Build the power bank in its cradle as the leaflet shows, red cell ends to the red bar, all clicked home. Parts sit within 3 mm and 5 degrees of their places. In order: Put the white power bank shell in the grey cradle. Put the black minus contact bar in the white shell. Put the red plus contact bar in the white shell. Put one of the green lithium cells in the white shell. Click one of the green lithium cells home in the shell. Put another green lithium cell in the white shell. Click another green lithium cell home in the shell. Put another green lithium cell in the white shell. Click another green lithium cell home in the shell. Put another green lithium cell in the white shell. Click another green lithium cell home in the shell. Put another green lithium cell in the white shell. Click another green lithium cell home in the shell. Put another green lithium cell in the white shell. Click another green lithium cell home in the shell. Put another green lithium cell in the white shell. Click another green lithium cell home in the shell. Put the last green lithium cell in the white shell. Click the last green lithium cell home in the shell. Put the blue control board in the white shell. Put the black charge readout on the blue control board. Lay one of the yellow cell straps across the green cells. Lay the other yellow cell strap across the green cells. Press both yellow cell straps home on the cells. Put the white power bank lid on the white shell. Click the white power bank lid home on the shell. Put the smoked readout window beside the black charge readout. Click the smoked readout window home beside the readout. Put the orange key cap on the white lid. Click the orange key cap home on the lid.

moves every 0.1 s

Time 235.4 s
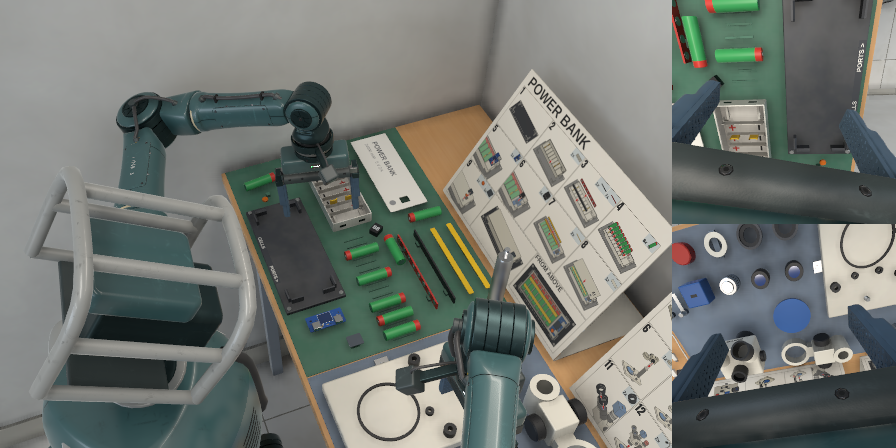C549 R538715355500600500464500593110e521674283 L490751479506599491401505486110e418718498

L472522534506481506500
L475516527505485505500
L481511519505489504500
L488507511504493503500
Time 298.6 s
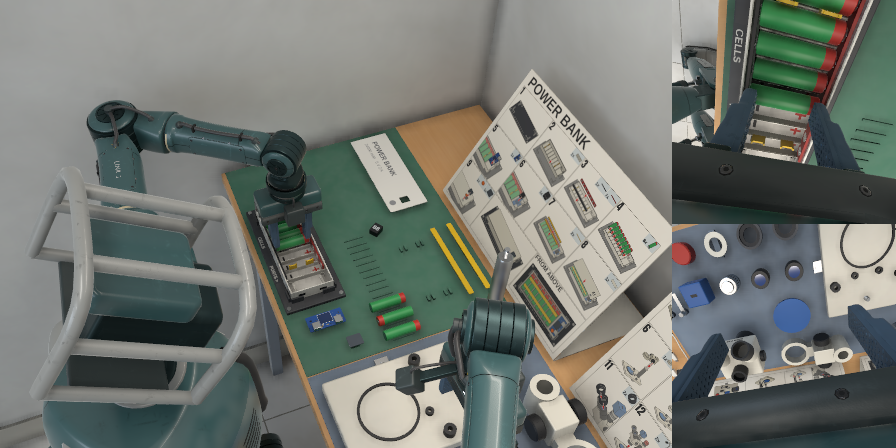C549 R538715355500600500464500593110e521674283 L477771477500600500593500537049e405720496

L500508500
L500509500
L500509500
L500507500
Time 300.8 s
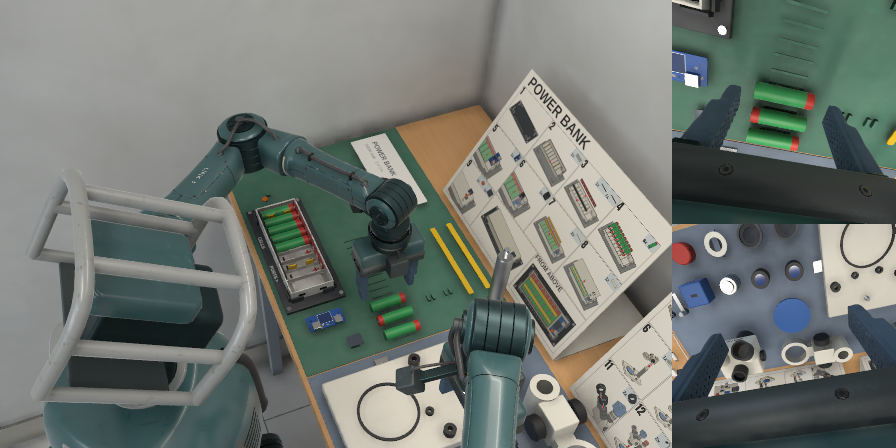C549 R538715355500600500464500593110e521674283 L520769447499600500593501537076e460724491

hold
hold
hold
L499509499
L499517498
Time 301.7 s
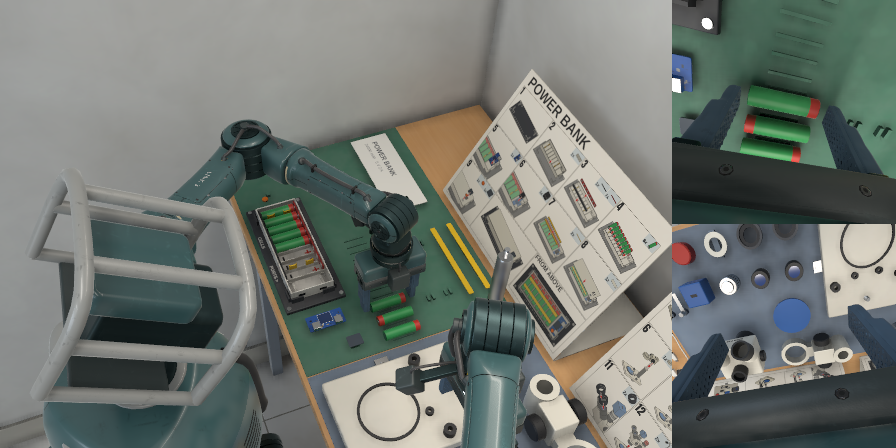C549 R538715355500600500464500593110e521674283 L521776446500600500593500537076e460727490

L500501500
L500500500500501500479
hold
hold
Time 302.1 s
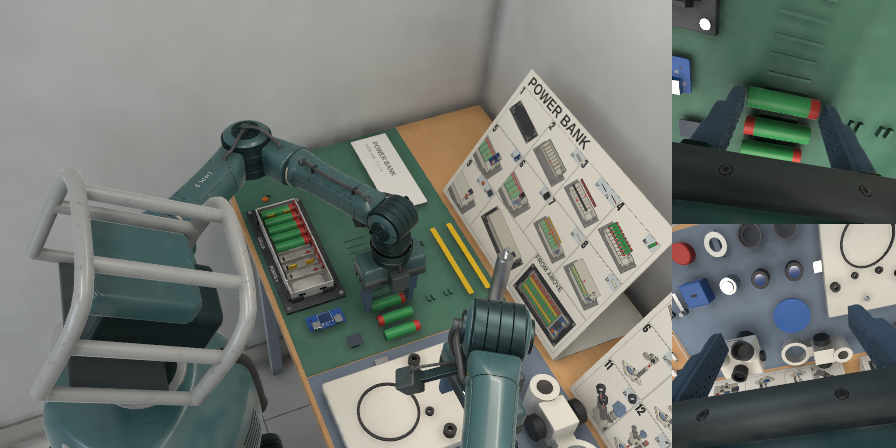C549 R538715355500600500464500593110e521674283 L521776446500600500593500536065e460727490

hold
L500499500
L500491500
L499483501
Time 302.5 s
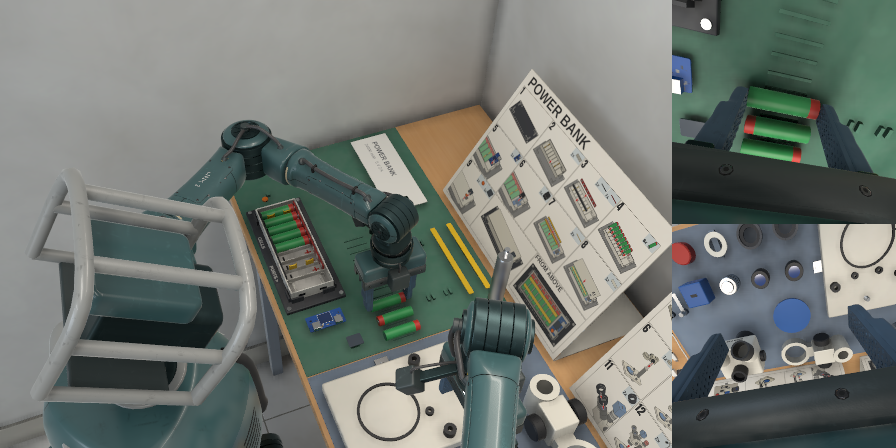C549 R538715355500600500464500593110e521674283 L521775446500600500593500536064e461727490

L492480505
L483481511
L471486518
L462492524e456493516
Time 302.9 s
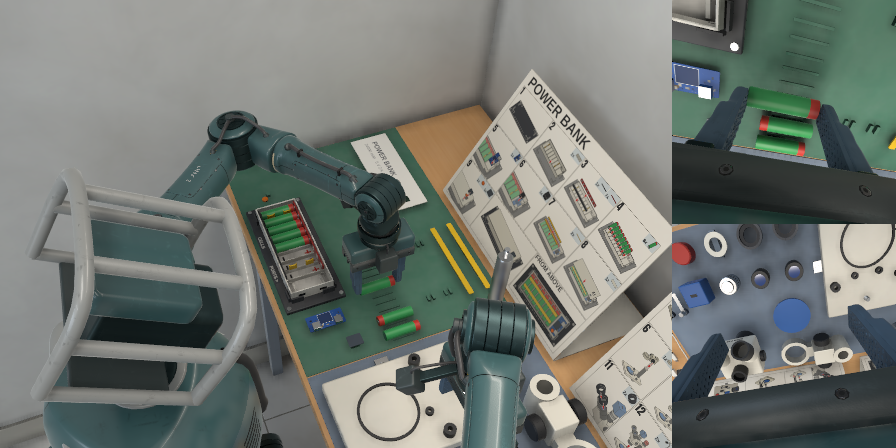C549 R538715355500600500464500593110e521674283 L514767450500600500593500536064e453724494

L458497527
L457499528
L457501527
L457501527
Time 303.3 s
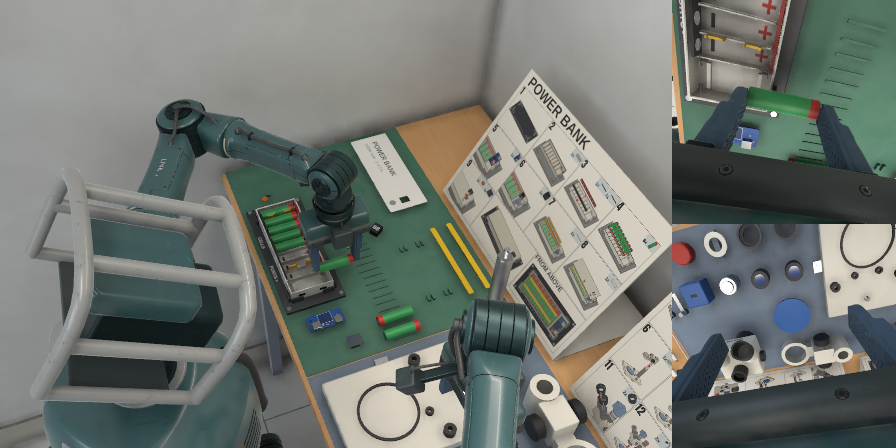C549 R538715355500600500464500593110e521674283 L495767462501600500593500536064e430722499

L461502525
L467502521
L476502515
L484501510
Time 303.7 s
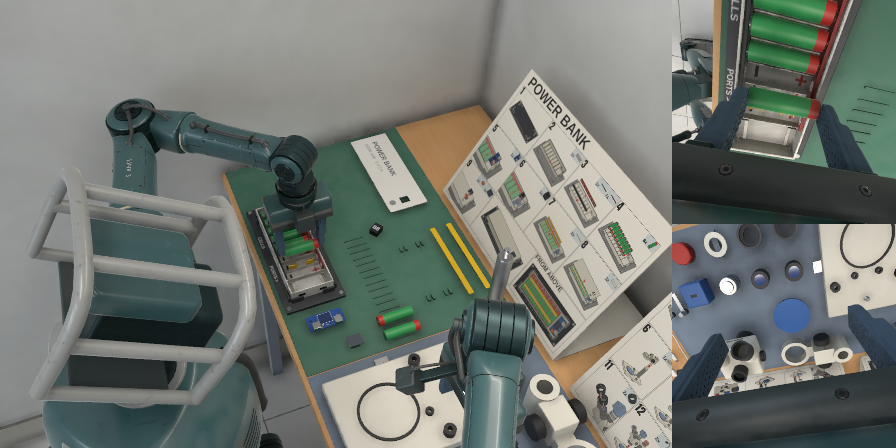C549 R538715355500600500464500593110e521674283 L481767471500600500593500536064e411721497

L492500506
L498500502500499500500
hold
hold
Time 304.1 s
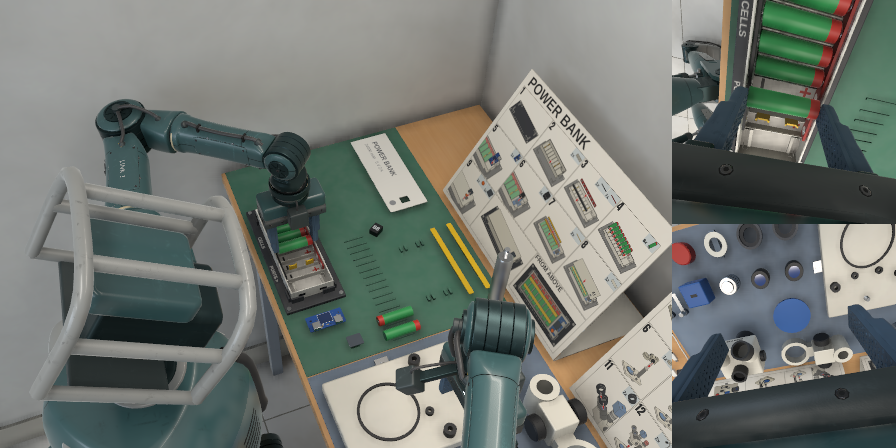C549 R538715355500600500464500593110e521674283 L479768472500600500593500537064e408720497

L500504500
L500509500
L500509500
L500506500
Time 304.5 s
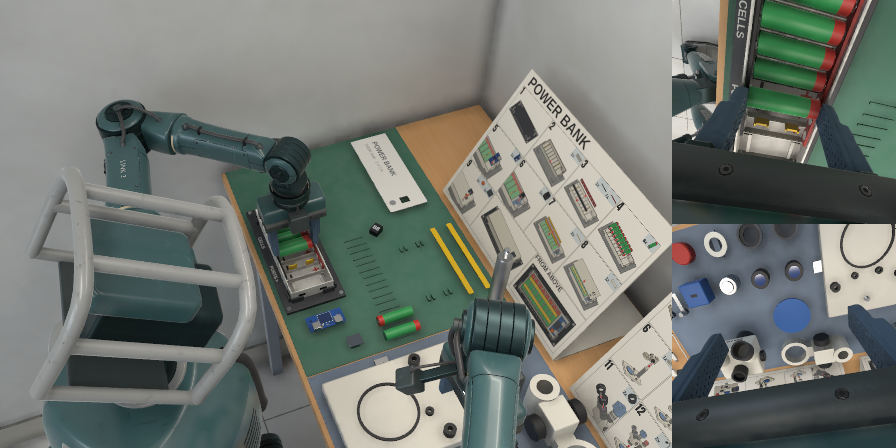C549 R538715355500600500464500593110e521674283 L479770472500600500593500537064e408721497

L500504500
L500503500500500500510
L500502500500500500509
hold
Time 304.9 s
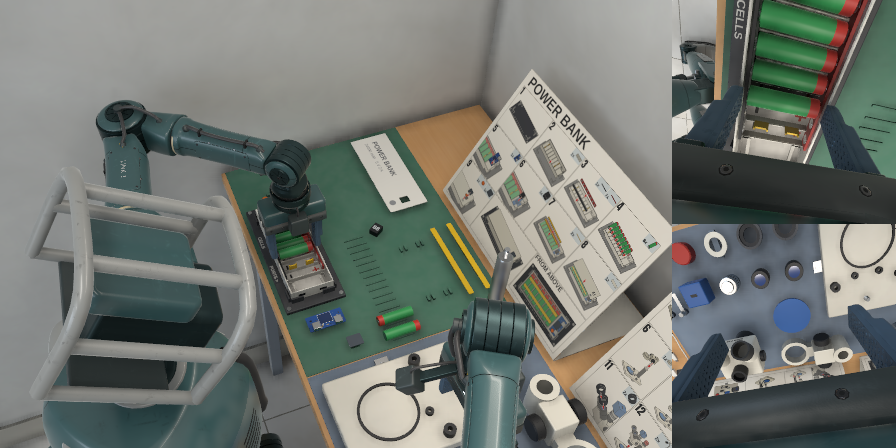C549 R538715355500600500464500593110e521674283 L479772472500600500593500537073e408721497

hold
L500499500
L500497500
L500494500
hold
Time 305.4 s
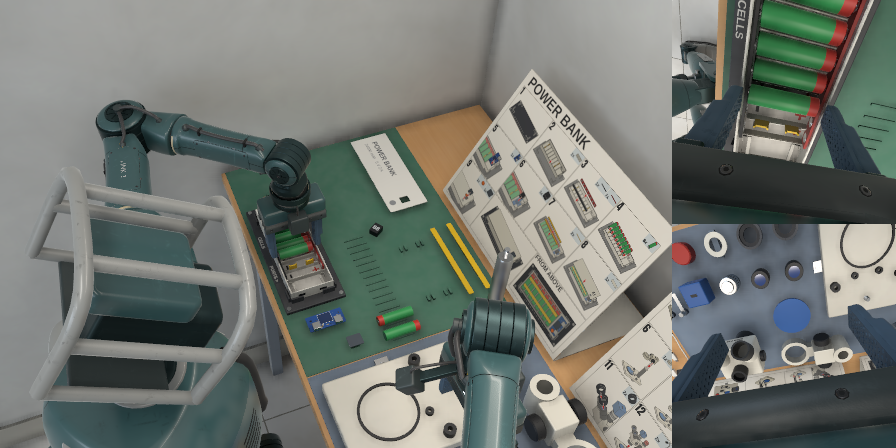C549 R538715355500600500464500593110e521674283 L479771472500600500593500537073e408721497

hold
hold
L500500500500500500476
hold
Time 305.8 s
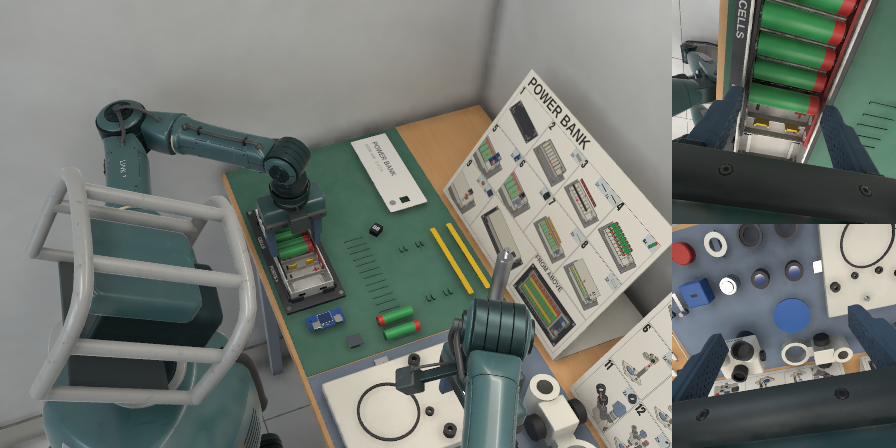C549 R538715355500600500464500593110e521674283 L479770472500600500593500537067e408721497

hold
hold
hold
hold
L500501500
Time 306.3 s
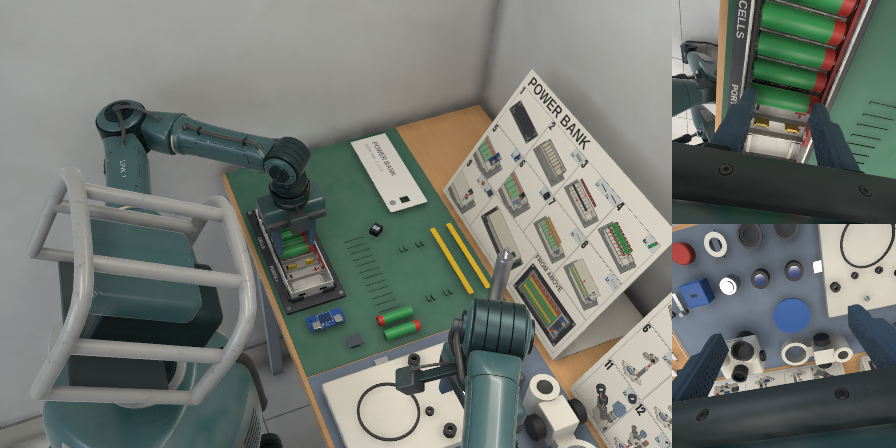C549 R538715355500600500464500593110e521674283 L479770472500600500593500537049e408721497

L500504500
L500507500
L500508500
L500509500
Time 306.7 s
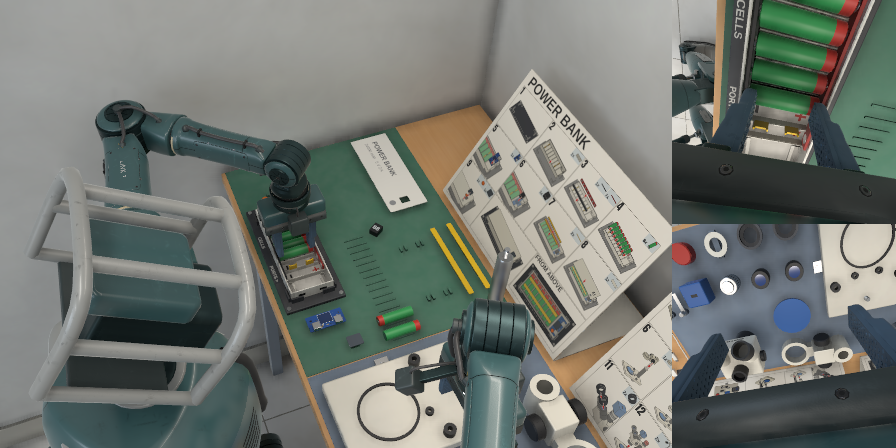C549 R538715355500600500464500593110e521674283 L479772472500600500593500537049e408721497

L500509500
L500508500
L499508500
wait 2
L500500499
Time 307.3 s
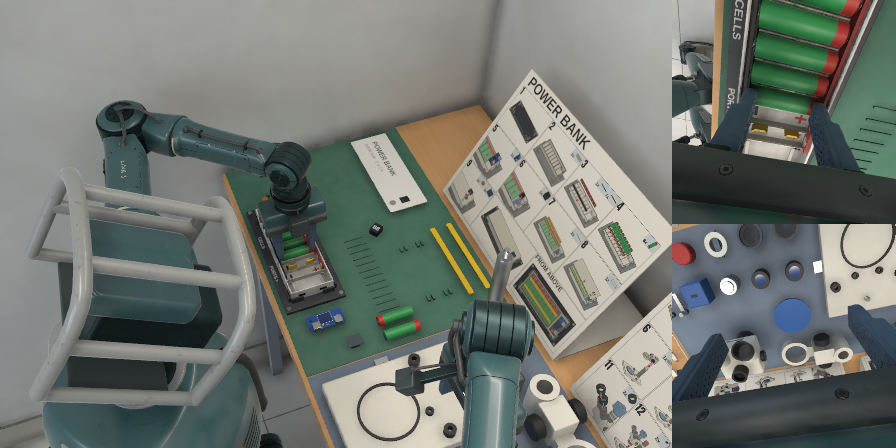C549 R538715355500600500464500593110e521674283 L479773472500600500593500537049e408721497

L502493498
L510489492
L520490485500500500527
L533494477500501500500
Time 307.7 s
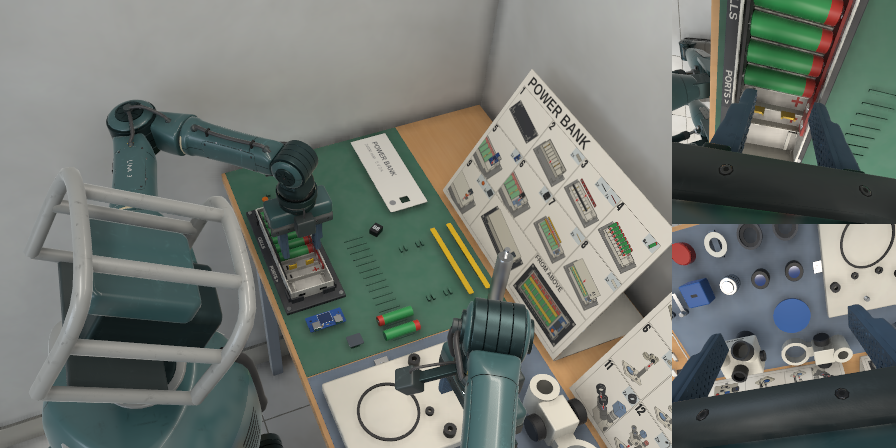C549 R538715355500600500464500593110e521674283 L483769469500600500593500537049e415722498

L541497471e556502504
L544499467
L544500466
L545500466
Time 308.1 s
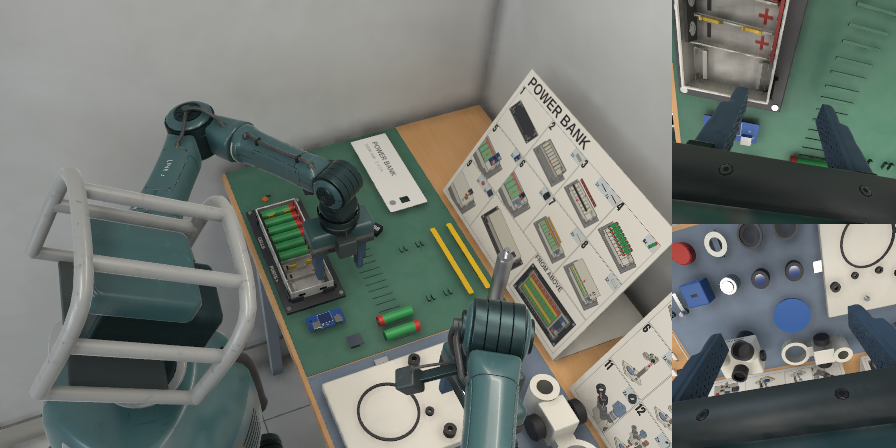C549 R538715355500600500464500593110e521674283 L501769456499600500593500536068e440723497

L545500467500501499500
L541500470
L536500474
L527500480e528497486
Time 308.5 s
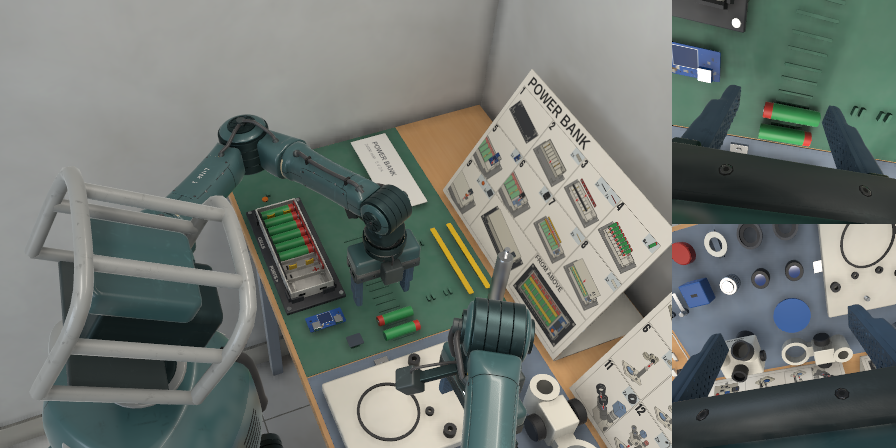C549 R538715355500600500464500593110e521674283 L519769443500600500594500535076e462724490

L518500487
L508500494
hold
L500500500
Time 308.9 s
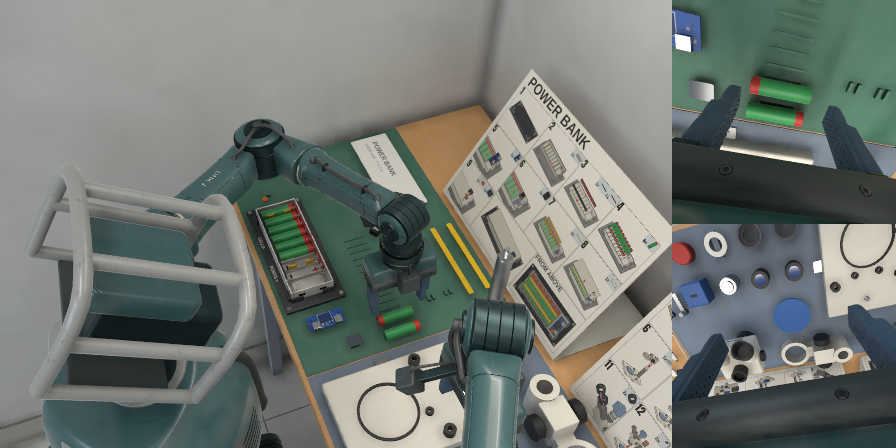C549 R538715355500600500464500593110e521673283 L524769439500600500594500535076e467723487

hold
L500502500
L499509499
L498516498500499500500
L499517498
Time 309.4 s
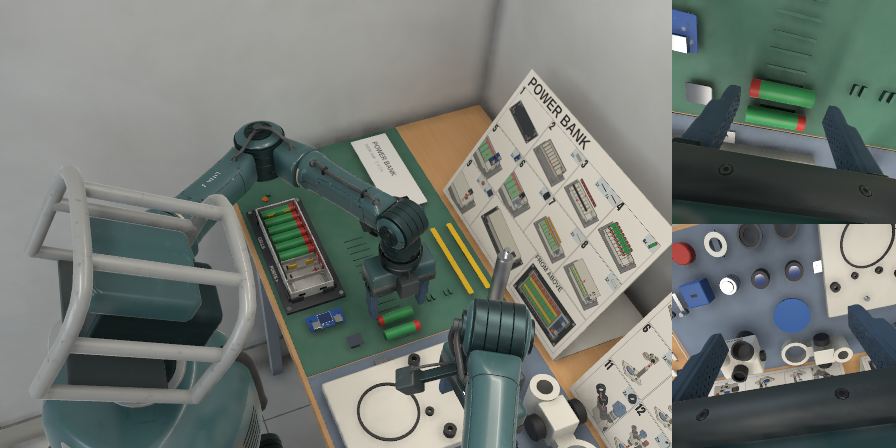C549 R538715355500600500464500593110e521674283 L524772439500600500593500536076e467725487

L500514499
L500509500
L500504500500500500479
L500501500
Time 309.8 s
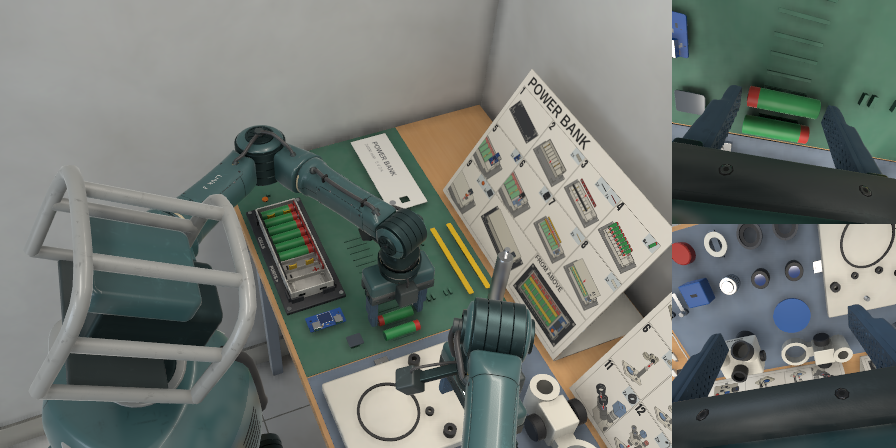C549 R538715355500600500464500593110e521674283 L524776439500600500593500536070e466727487

hold
hold
L500499500
L500491500
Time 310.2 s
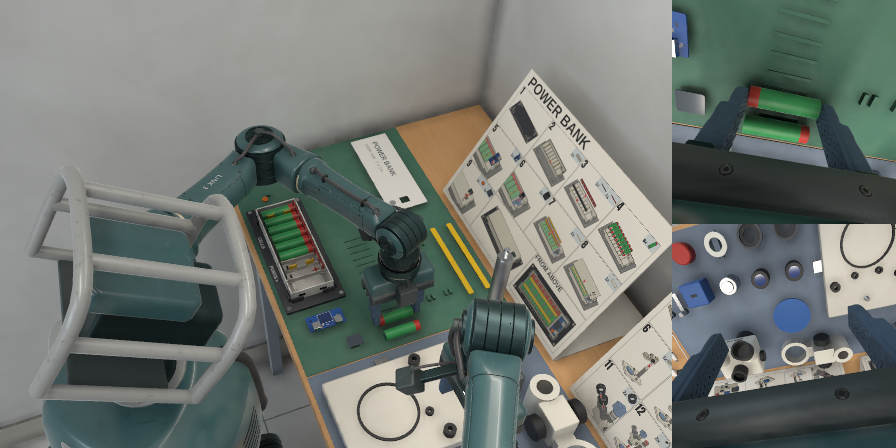C549 R538715355500600500464500593110e521674283 L523776439500600500593500536064e466727487

L499483501500498500500
L497482503500490500500
L493486505499480501500
L487489509499468500500
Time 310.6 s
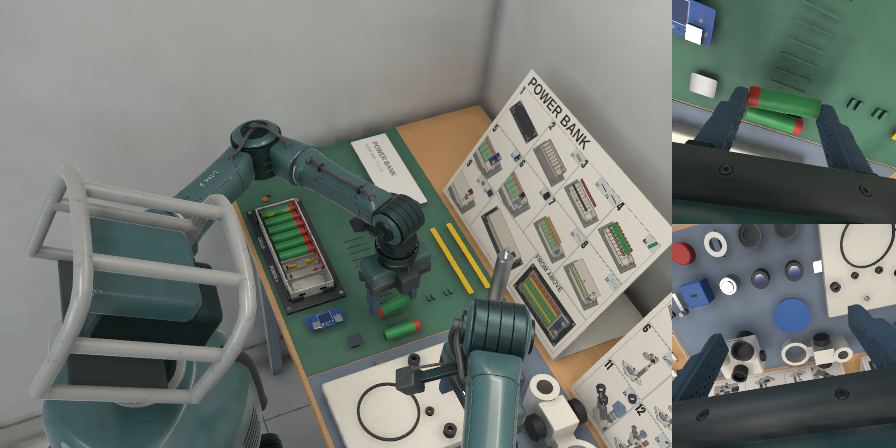C549 R538715355500600500464500593110e521674283 L521769440500600499584500555064e465725488

L481491513500458500500e479494512
L477494516500452501500e475494513
L475496517500450501500
L474498517500450501500
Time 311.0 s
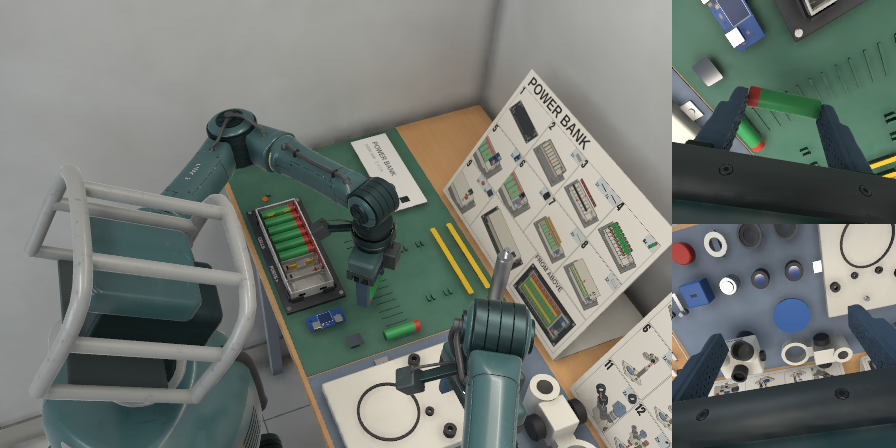C549 R538715355500600500464500593110e521673283 L511767447500600500528500596064e455723493

L474499518500451500500
L474500518500451500500
L474500518500450500500
L474500518499450501500
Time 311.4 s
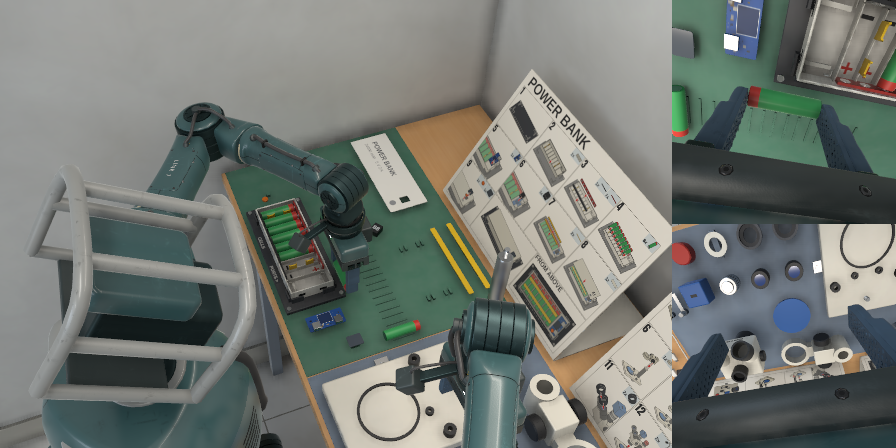C549 R538715355500600500464500593110e521673283 L500767455500600500457500590064e441723497

L474501518499451501500
L474501518500450500500
L474501517500450500500
L477501515500451500500
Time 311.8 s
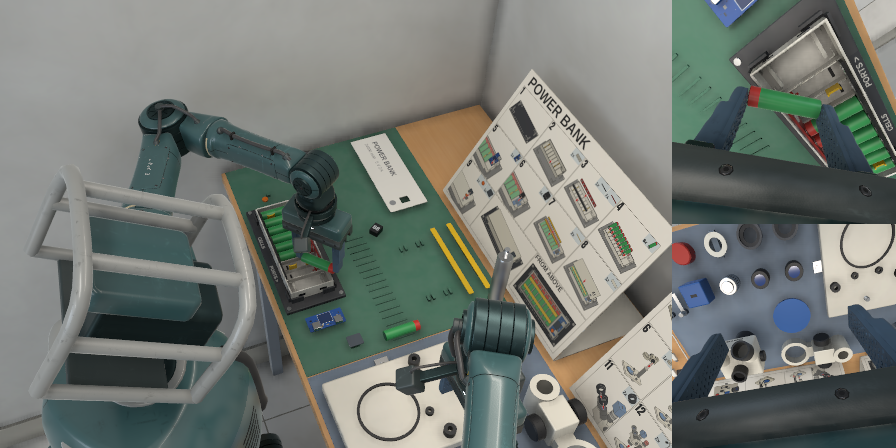C549 R538715355500600500464500593110e521673283 L489767462500600500407501538064e426722499

L480501514500451501500
L483501512500453501500
L486501510500458500500
L490501507500470500500
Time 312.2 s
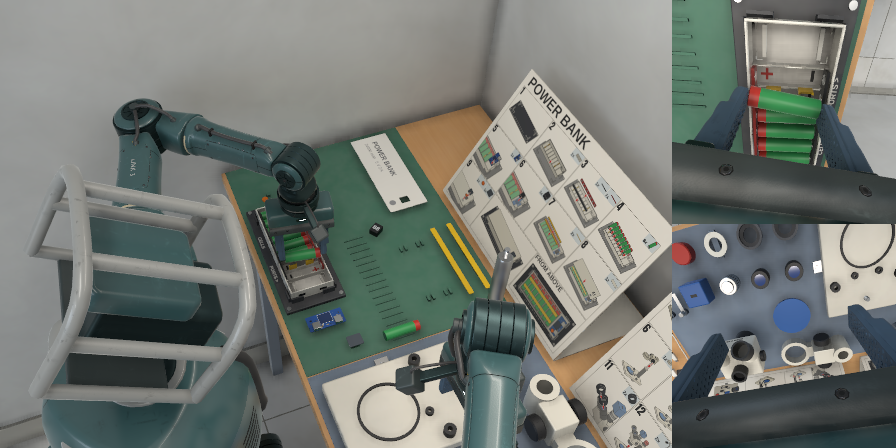C549 R538715355500600500464500593110e521673283 L482768467500600500403500474064e415721498

L494500505500482500500
L497500502500491500500
hold
hold
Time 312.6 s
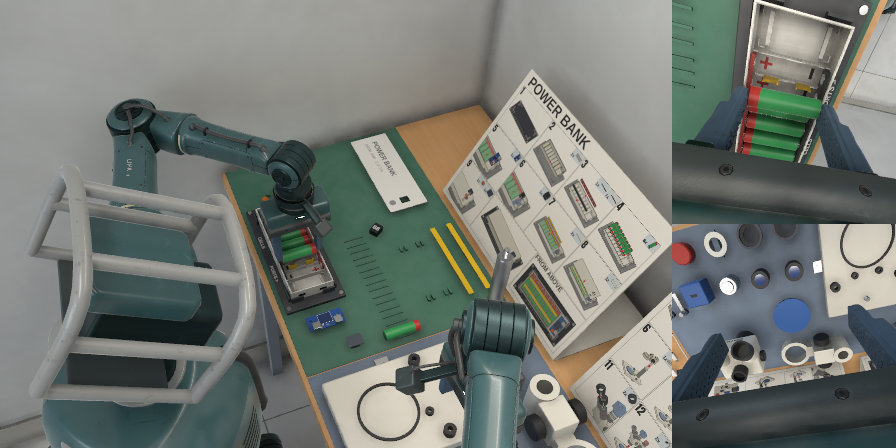C549 R538715355500600500464500593110e521673283 L481768467500600500407500463064e412721497

hold
L500504500
L500509500
L500509501
L500507500
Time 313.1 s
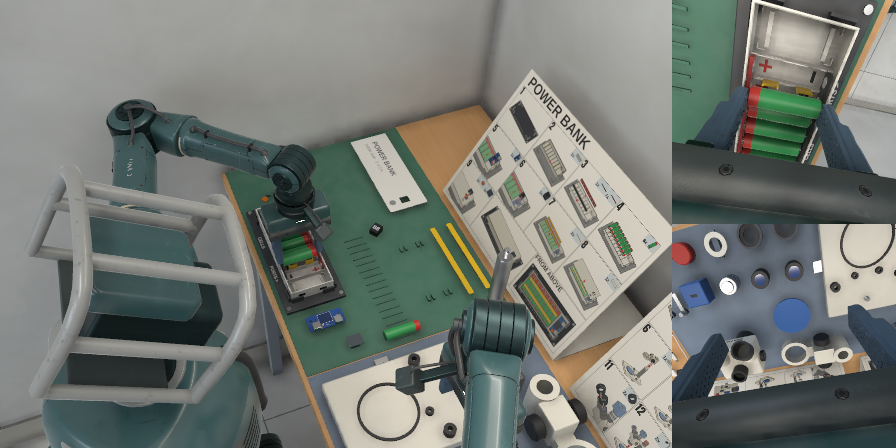C549 R538715355500600500464500593110e521673283 L481770468500600500407500463064e412721497

L500504500
L500503500500500500510
L500501500500500500509
hold
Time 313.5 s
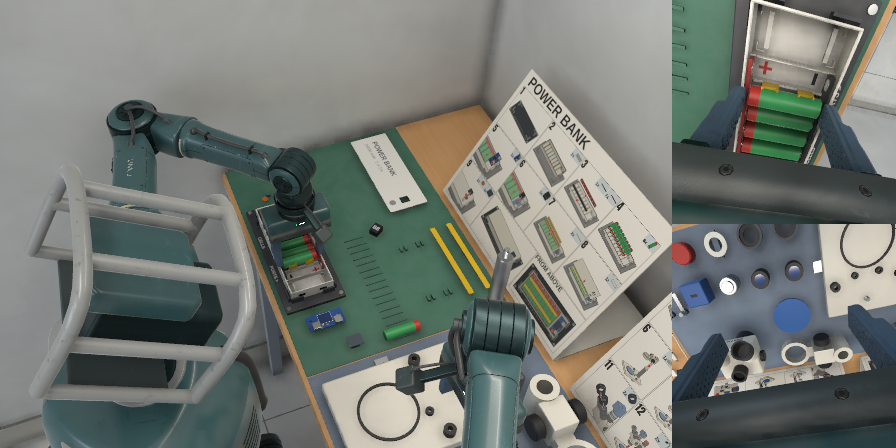C549 R538715355500600500464500593110e521673283 L481772468500600500407500463073e412721497

hold
hold
L500497500
L500494500
hold
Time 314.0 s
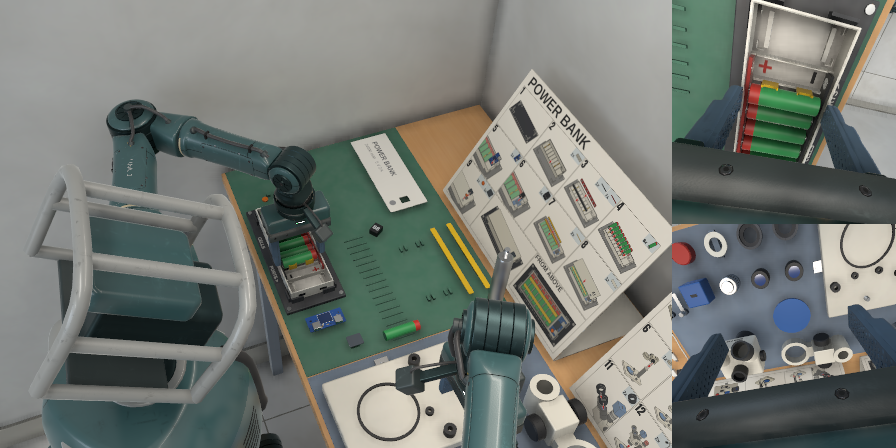C549 R538715355500600500464500593110e521673283 L481770468500600500407500463073e412721497

hold
hold
L500500500500500500476
hold
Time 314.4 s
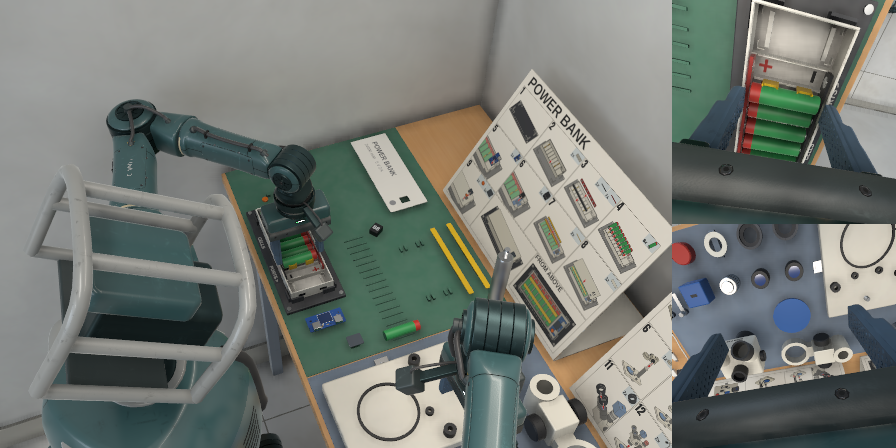C549 R538715355500600500464500593110e521673283 L481770468500600500407500463064e412721497

hold
hold
hold
hold
L500502500
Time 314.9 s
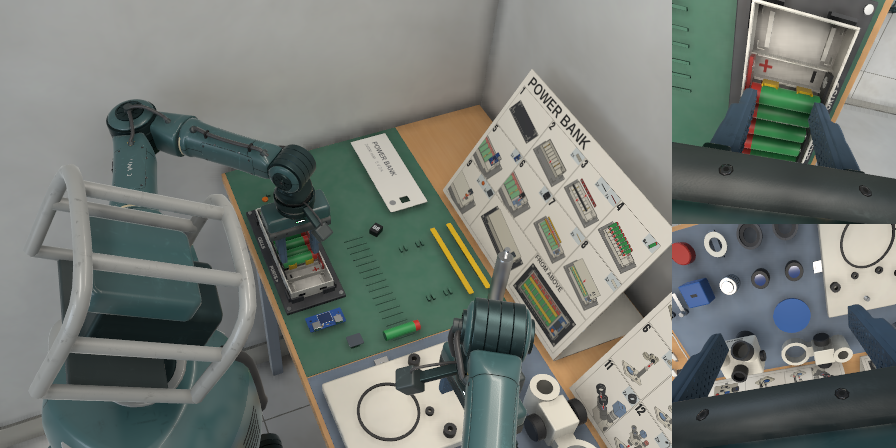C549 R538715355500600500464500593110e521673283 L481770468500600500407500463049e412721497

L500504499
L500506499
L500508500
L500509500
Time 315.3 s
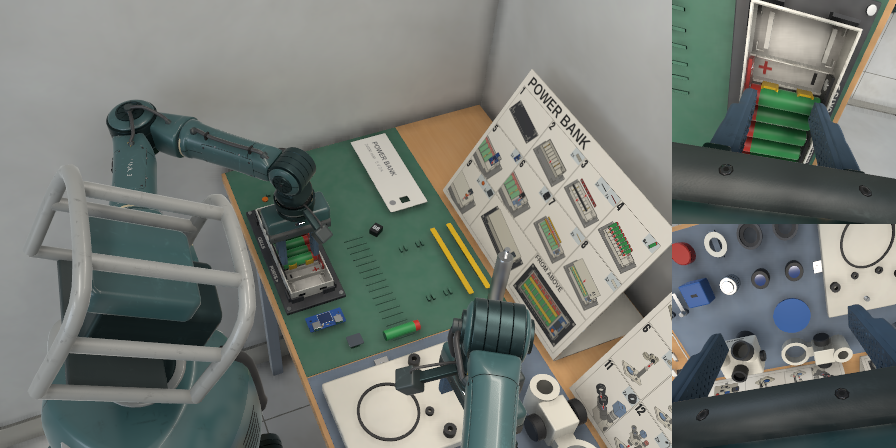C549 R538715355500600500464500593110e521673283 L481772468500600500407500463049e412721497

L499509500
L499508500
L499508500
hold
hold
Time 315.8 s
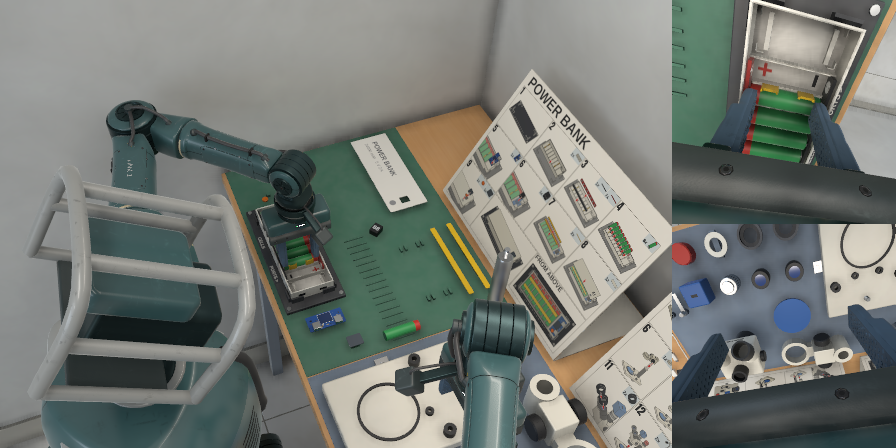C549 R538715355500600500464500593110e521673283 L481773468500600500407500463049e412721497

L500500499
L502492498
L511489491
Re499499500 L521490483500500500527e532499504
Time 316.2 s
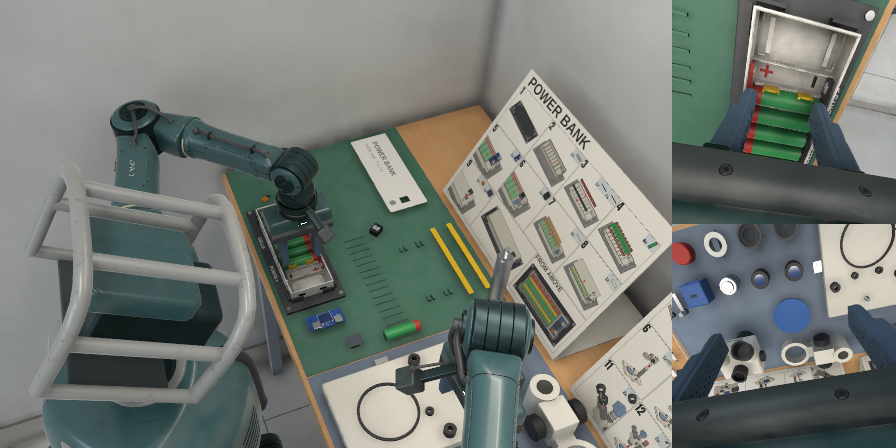C549 R538715355500600500464500593110e521673283 L483770466500600500407500463049e415722498

L533494475e550498503
L541497469
L544499465
L545500464
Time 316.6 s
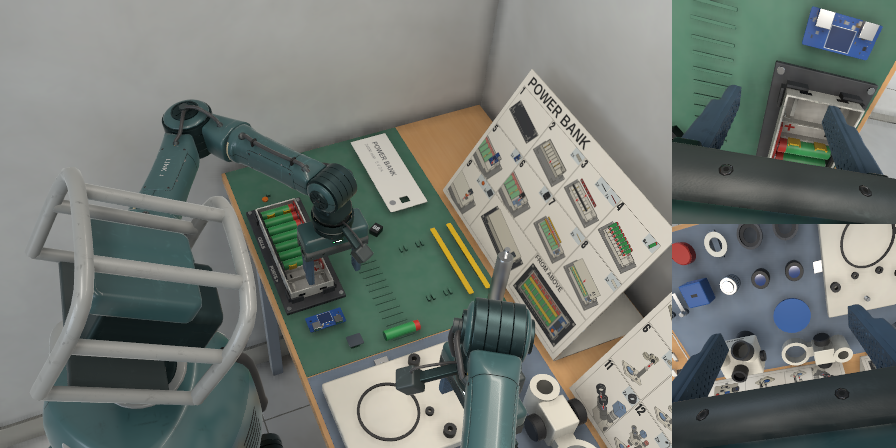C549 R538715355500600500464500593110e521674283 L499769454499600500407499463076e439722498

L545500464
L544500465
L542500468
L537500472
